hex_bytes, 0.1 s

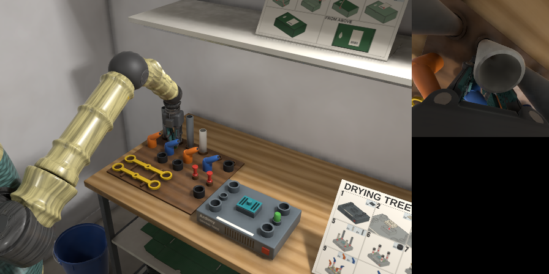R -141 941 1448, 1 100 0, 95 -1 -32, 19. Camera 988, 0 54 84, 100 0 0

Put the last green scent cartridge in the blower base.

7FC7FE7F4800800800E57
